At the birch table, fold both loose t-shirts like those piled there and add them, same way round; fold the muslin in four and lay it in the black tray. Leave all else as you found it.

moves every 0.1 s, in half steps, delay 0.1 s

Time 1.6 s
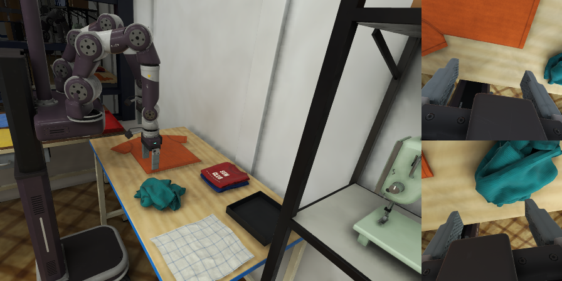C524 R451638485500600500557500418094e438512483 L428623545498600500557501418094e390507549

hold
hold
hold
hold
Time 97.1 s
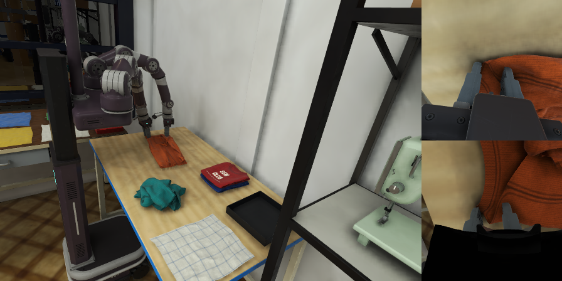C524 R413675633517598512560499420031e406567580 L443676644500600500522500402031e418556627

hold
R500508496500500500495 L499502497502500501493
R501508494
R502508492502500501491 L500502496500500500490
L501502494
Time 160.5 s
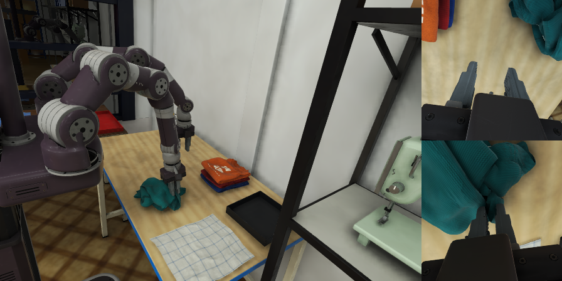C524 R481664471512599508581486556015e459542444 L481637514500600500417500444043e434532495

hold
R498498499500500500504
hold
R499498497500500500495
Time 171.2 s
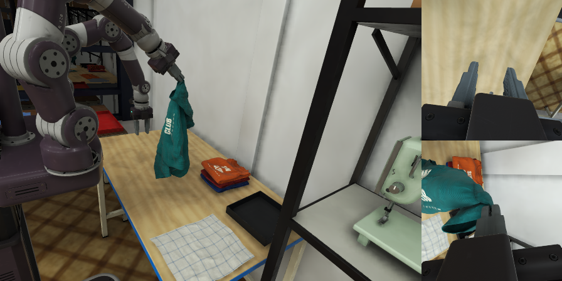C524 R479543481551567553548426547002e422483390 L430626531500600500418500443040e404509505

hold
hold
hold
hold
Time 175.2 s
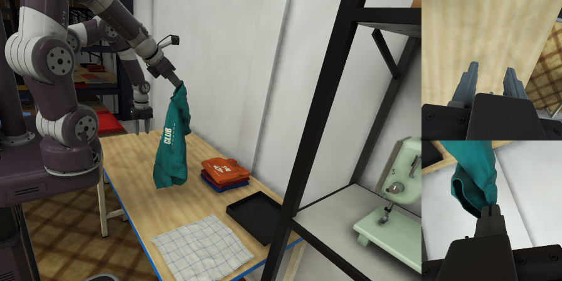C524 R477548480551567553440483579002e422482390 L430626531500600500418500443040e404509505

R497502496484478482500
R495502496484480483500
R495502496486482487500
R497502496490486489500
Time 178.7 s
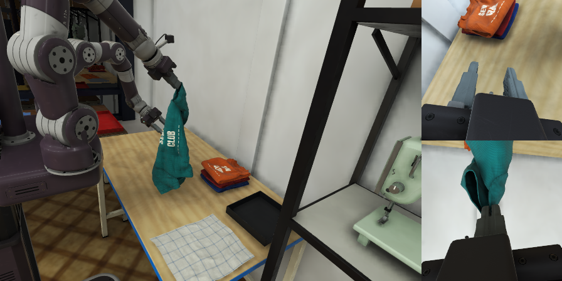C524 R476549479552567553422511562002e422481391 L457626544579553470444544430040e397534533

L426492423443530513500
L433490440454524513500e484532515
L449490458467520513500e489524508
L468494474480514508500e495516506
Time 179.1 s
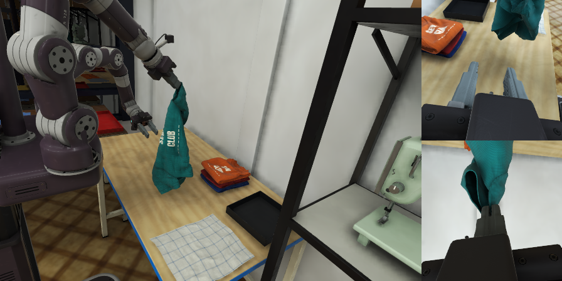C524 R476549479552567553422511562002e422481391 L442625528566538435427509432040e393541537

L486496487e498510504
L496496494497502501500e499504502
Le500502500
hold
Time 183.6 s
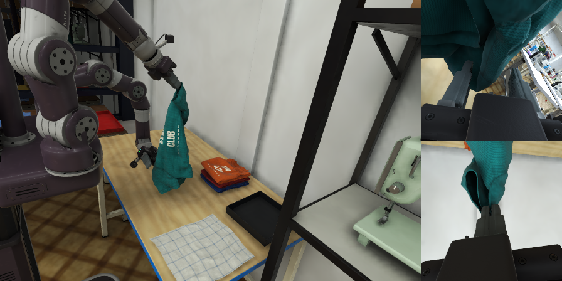C524 R476549479552567553422511562002e422482390 L459638472544505410430439462055e425567518

hold
hold
L498500499500500500485
hold
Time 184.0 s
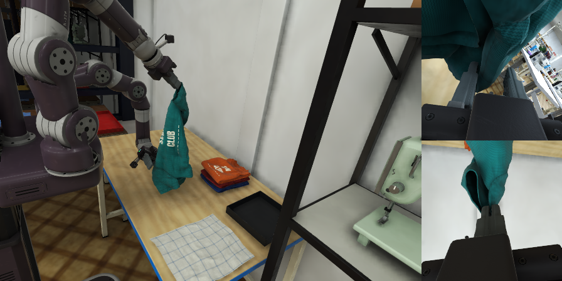C524 R476549479552567553422511562002e422482390 L459638472544505410430440462040e425567517

hold
L499498497500500500490
L499498497500500500490
L498498499500500500494
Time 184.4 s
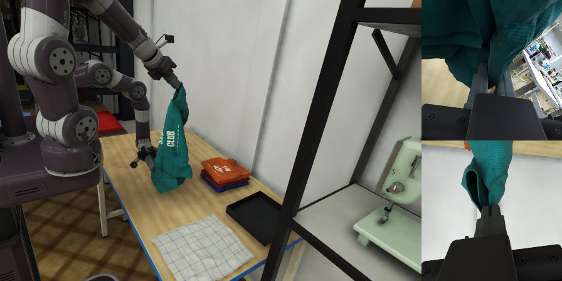C524 R476549479552567553422511562002e422482390 L459638472544505410430440462015e425567517

hold
hold
L499498497500500500495
hold
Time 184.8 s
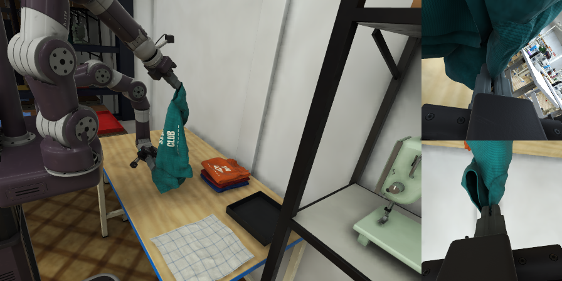C524 R476549479552567553422511562002e422482390 L459638472544505410430440462008e425567518

hold
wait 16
L498498499501500498500
R501498498 L500498500504500497500
R504498500503500499500 L500498500505498494500
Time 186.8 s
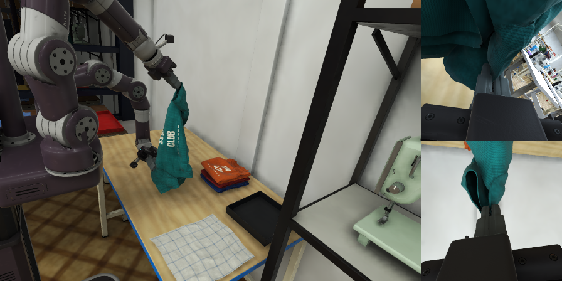C524 R476549479552567553422511562002e422482390 L459638472544505410429440462006e425567517

R509498500506502501500 L498498499508498493500
R513500500508502502500e501494507 L498496499511498490500
R516500499507502503500e503494508 L500494500515496487500
R521500499509502504500e503498508 L499492502517496484500
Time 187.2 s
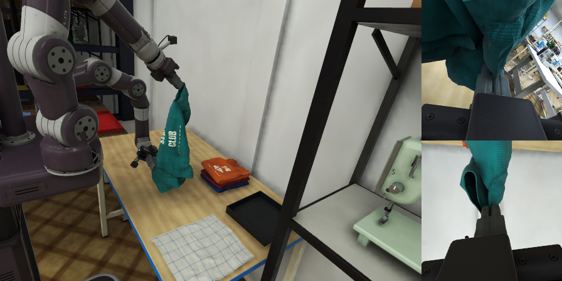C524 R479550480551565555423507563002e422481391 L459638472546509412426448457006e424565518

R522498500512504503500e503500508 L498492504520496481500
R521498497512504503500 L498488504520496481500
R521500497511504505500 L500484504520494481500
R522500495511504505500 L497482505521494479500
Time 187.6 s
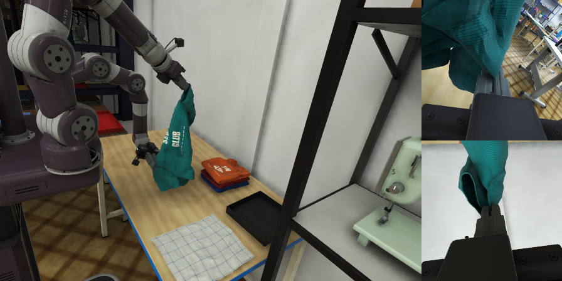C524 R484550480551563559424499565002e423481393 L459636473551515415422466448006e423560518

R520500494510502507500 L497482507523496480500
R519500493512502508500 L498478510520496481500
R519502493513504506500 L499476511520496481500
R520500492511504505500 L498476510521496479500
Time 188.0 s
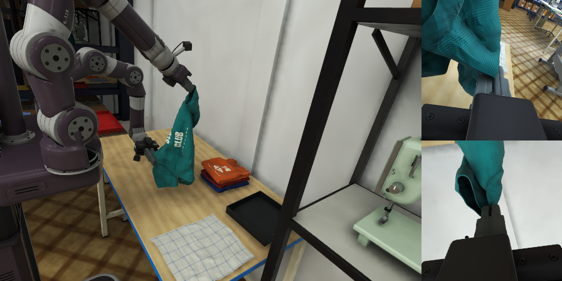C524 R489551479548560563426489567002e425481394 L459632475557520420421487441006e421552518

R518500491510502507500 L496474509521496479500
R516502490509502509500 L497472512520494481500
R516502490509502509500 L496470514520494481500
R516502490512502508500 L496468514521496479500
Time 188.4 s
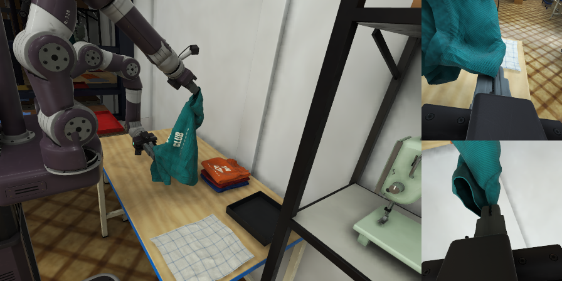C524 R493552477546558567428480567002e426481395 L458626478563523426423510437006e418545518

R514502489512504508500 L496466514521496479500
R513502486511504510500 L495466515521496479500
R511502485510502511500 L495466515521496479500
R511502485510502511500 L495464515520496481500
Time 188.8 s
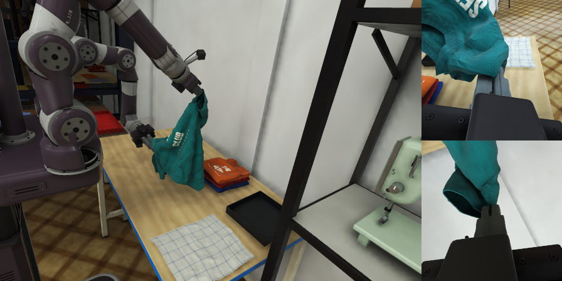C524 R497553475543556571432469566002e429481396 L457619482569524432428532438006e413537518

R511504485509502509500 L497462516520494481500
R510502485509502509500 L495462515521496479500
R506502483510502511500 L495460515521496479500
R506502483510500511500 L496460518521494479500
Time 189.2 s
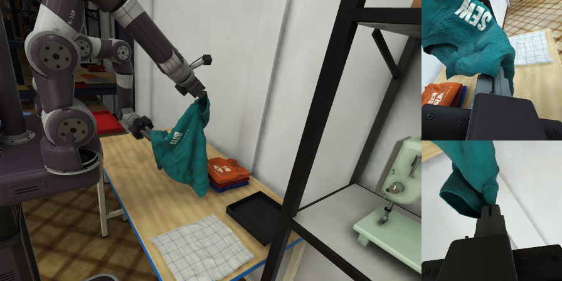C524 R500554472540554574435459564002e431481397 L457611486576524439437553443006e408529517

R506502483510500511500 L496460518520496481500
R506502483509502513500 L496458518520496481500
R504502482509502513500 L496458518521496479500
R502502481510502511500 L494458517521496479500
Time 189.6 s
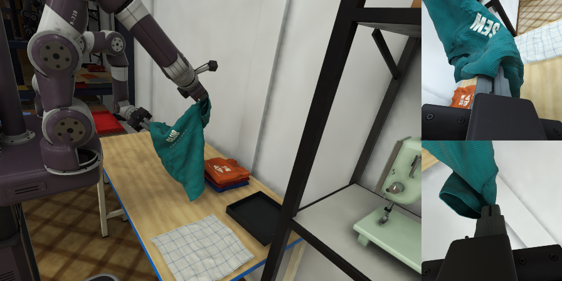C524 R501555469535552578440449562002e433481397 L456602490581521446449570451006e403522515

R501502480511502514500 L494456517520494481500
R501502480511500514500 L493456519521490488500
R501500479509500513500 L496456522523488493500
R500500478509500513500 L496452527526486497500
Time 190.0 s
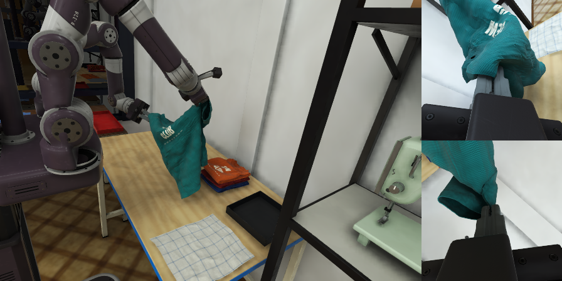C524 R502555465530549582446438557002e436482397 L455593495587520455460583461006e397515512

R497500479511502514500 L495448529525486499500
R495498478510502516500 L494444531525486499500e456448444
R495498478510500516500e502504496 L494440535525484499500e458450440
R495498478511500514500e510506494 L496436536525484499500
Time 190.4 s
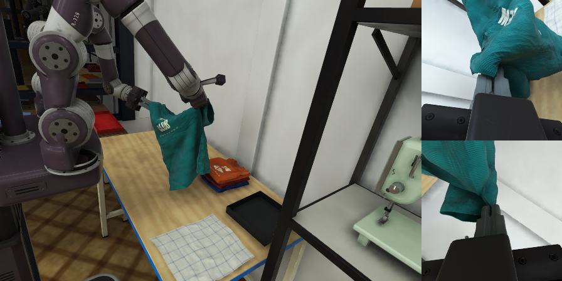C524 R502556460525546585455428553002e438482396 L454581502591527469465590474006e389503501

R495498478511500514500e512502494 L497434539525486499500
R495498478510500516500e512502494 L496432540525486499500e469454454
R495496478510502516500e506504496 L495434539525486499500e475454459
R493496481509500513500e502504496 L495440533521488499500e479462466
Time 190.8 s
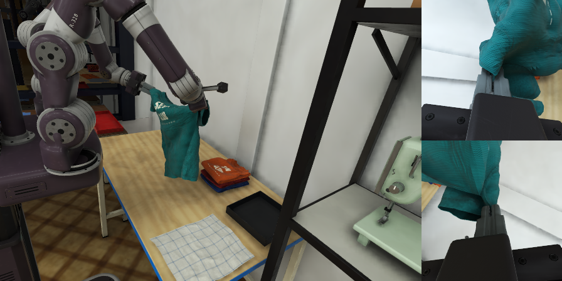C524 R501555455521542588464419547002e440483394 L454567511594531485468594488006e381492490

R493496483508500511500e504506497 L495448529519490498500e481472469
R493496486506500510500e502504496 L497458525514492498500e485480475
R496496489505500509500e501504498 L498466519512492499500e488486479
R496498494 L498478513507494499500
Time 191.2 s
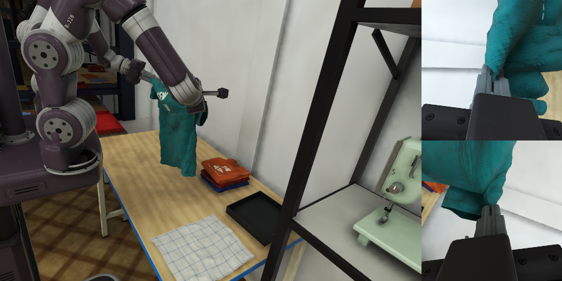C524 R499555452517538591471414542002e441484393 L453556517595531496469595498006e377485483

R498498495501500503500 L498486508504498500500
R499498497502500501500
R498498499
hold
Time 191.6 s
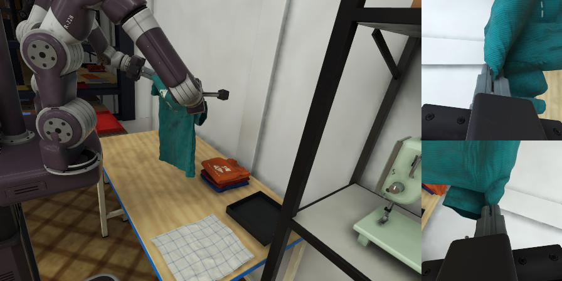C524 R499555451517538591473413541002e441485392 L453554519595531499469595500006e375484480

hold
hold
hold
hold
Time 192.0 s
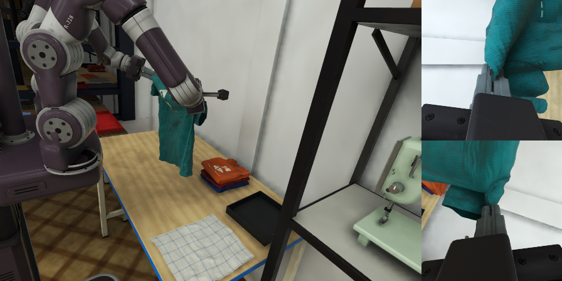C524 R499555451517538591473413541002e441485392 L453554519595531499469595500006e375484480

hold
hold
hold
hold
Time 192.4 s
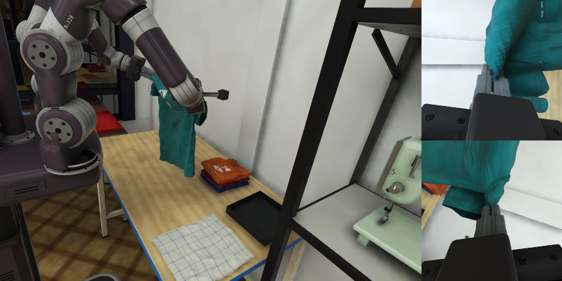C524 R499555451517538591472413541002e441485392 L453554519595531499469595500006e375484480

hold
hold
hold
hold
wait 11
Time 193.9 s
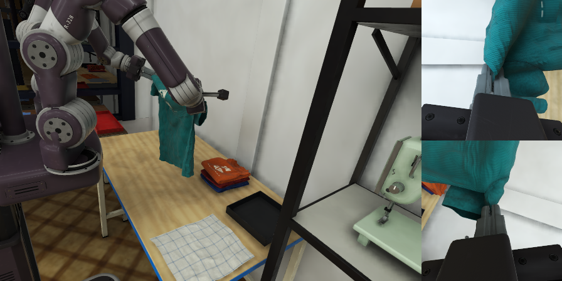C524 R499555451517538591472413541002e441485392 L453554519595531499469595500006e375484480

hold
hold
hold
hold
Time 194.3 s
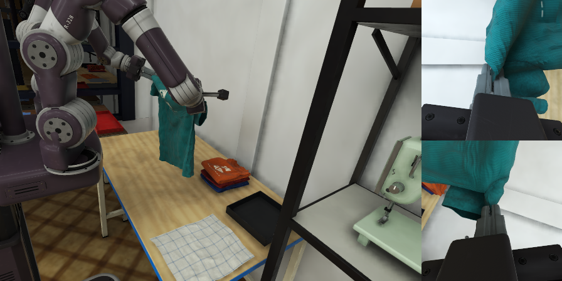C524 R499555451517538591472413541002e441485392 L453554519595531499469595500006e375484480

hold
hold
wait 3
B499505497
B498514492
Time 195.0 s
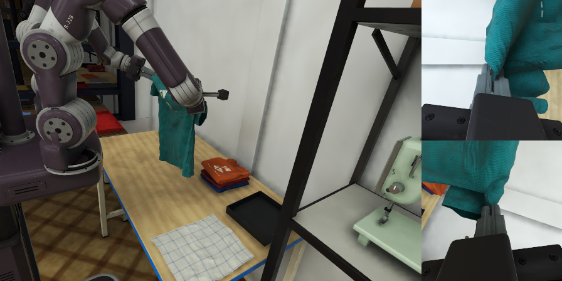C524 R499555451517538591473413541002e441485392 L453554519595531499469595500006e375484480

B497524486
B497533481
B496542476
B495551472
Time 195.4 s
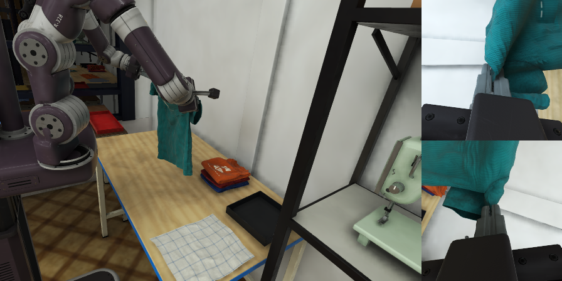C524 R493555454521538590475413542002e433485398 L450554524595531494469595502006e371484488

B494557468
B494561465
B494563463
L497498501 B494565463
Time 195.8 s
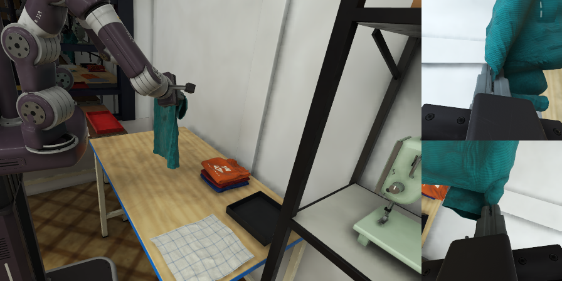C524 R479555463530538588479413545002e415485412 L444554537594531485469595505006e362484508

B494565463
B494563464
B495559466
B495554469
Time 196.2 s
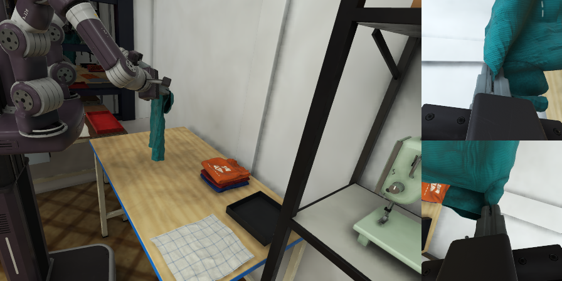C524 R465554475540538584484413547002e396485431 L438554553591531474470595508006e354484532

B495547473
B496539478
B497531483
B497521488
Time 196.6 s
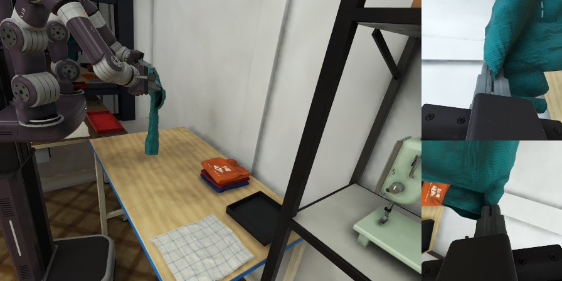C524 R457554484546538580488413548002e384485446 L436554564589531467471595511006e350484551

B498510494
hold
hold
hold
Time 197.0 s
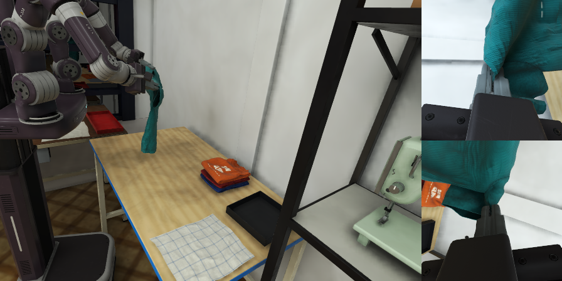C524 R455555485548538579489413548002e380485451 L436554565589531466471595511006e349484556

hold
hold
hold
hold
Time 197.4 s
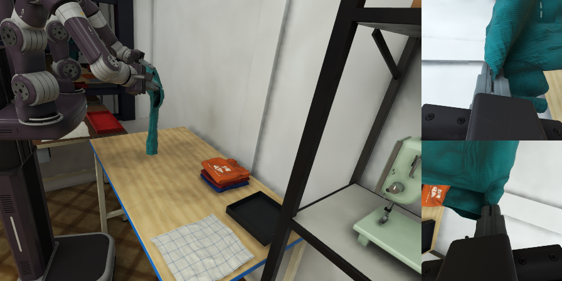C524 R455555485548538579489413548002e380485451 L436554565589531466471595511006e349484556

hold
hold
hold
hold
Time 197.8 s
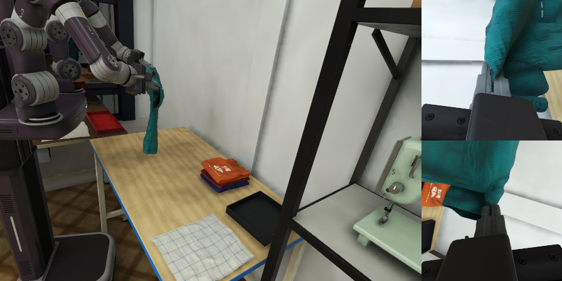C524 R455555485548538579489413548002e380485451 L436554565589531466471595511006e349484556

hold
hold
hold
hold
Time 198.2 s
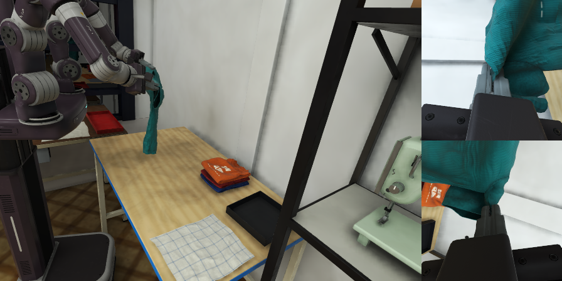C524 R455555485548538579489413548002e380485451 L436554565589531466471595511006e349484556

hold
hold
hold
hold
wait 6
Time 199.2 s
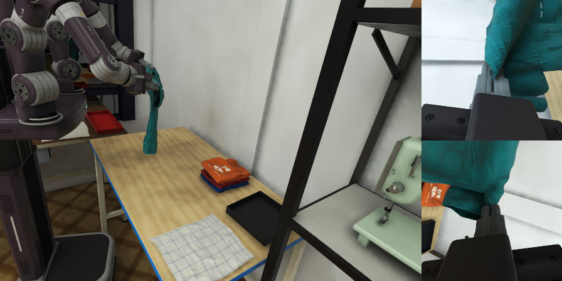C524 R455555485548538579489413548002e380485451 L436554565589531466471595511006e349484556

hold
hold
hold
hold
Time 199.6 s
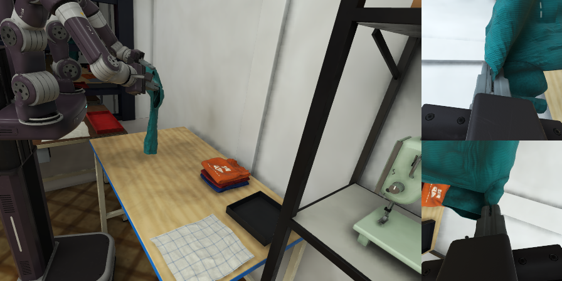C524 R455555485548538579489413548002e380485451 L436554565589531466471595511006e349484556

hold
R498504499500502500500e492512503 L506500501e495514496
R500510500e495514502 L519502502e505514503
R501518503501504503500 L537504506e526508515
R503528504500508504500 L553508510
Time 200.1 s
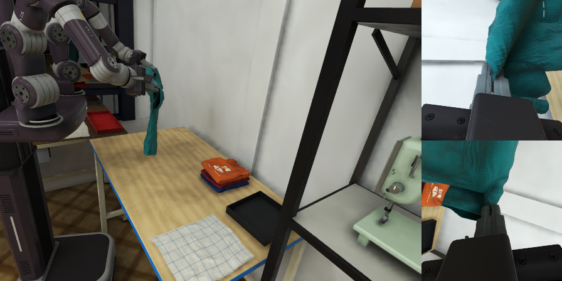C524 R456556485549538579489413548002e379487451 L439554565589531466471595511006e350486556

R505538504499510506500 L566514511501498503500
R505538504501510507500 L571514509
R505540504502512505500 L572514508
R505538504500512504500 L571514505
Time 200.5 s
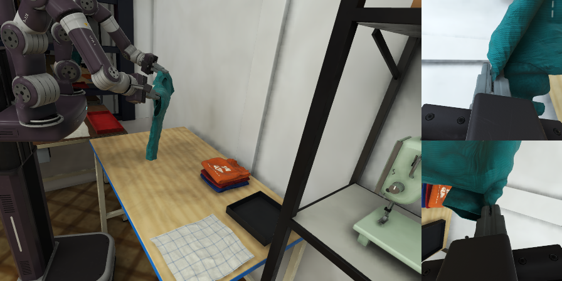C524 R457565486552539576497412548002e383488451 L454558567588533466469594512006e360488561

R506538507499510506500 L569514504500498500500
R505538509501510507500 L569514504502498501500
R505538509502512505500 L570514502502498501500
R505538509500510504500 L569514500
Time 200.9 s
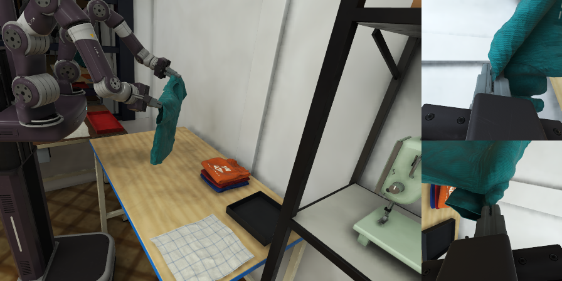C524 R459574488557541571505412547002e388491451 L470561568588534466468594512006e373494565

R506536512500510504500 L568516497500498500500
R507536514500512504500 L568516497
R506538516500510504500 L568514497502498501500
R505538518500510504500 L569516495
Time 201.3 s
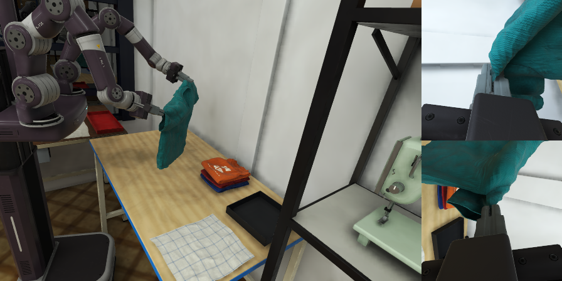C524 R461582491561543567512412546002e394495453 L486566568588535467467594512006e384500567

R508536520500512504500 L570516493
R508536521500512504500 L569518491499500502500
R509534524501510503500 L568516488
R508534526501510503500 L568516488502498501500
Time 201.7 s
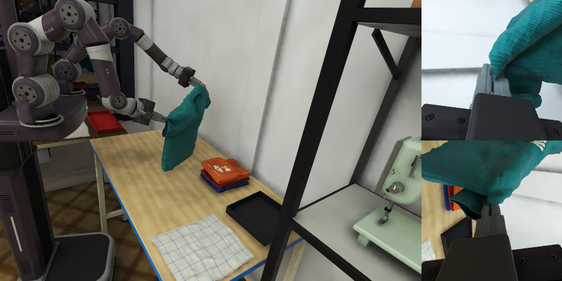C524 R463591496565545562518412545002e400500457 L502570566587536467466593512006e395509567

R508532526500510504500 L563516488502498501500
R507528523498508504500 L555514486
R503520517499506502500 L538510489
R499512511 L520504494
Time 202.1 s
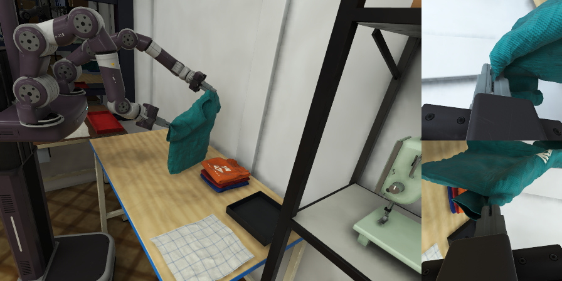C524 R466598502567547557524413544002e404505463 L516574563587538467465593513006e405520566

R498502504500502500500 L508498497
hold
hold
hold
